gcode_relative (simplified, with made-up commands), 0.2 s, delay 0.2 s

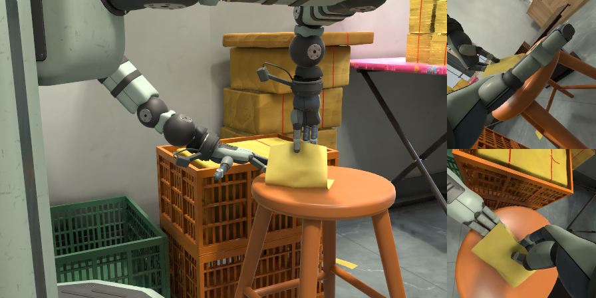R 408 -340 520, -51 1 -86, 86 0 -51, 0, tips 14 37 103, 18 47 106, 4 46 105, -11 47 102. L 398 -244 429, 8 -38 -92, -18 90 -39, 81, tips 103 -4 29, 19 -102 98, 3 -107 100, -11 -101 98. Camera -587 -531 748, 92 33 -22, 33 -94 -2

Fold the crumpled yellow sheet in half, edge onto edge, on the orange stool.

T1 G91 G1 X9.1 Y0.6 Z-17.6 A0.0 B3.9 C0.0 S0.0
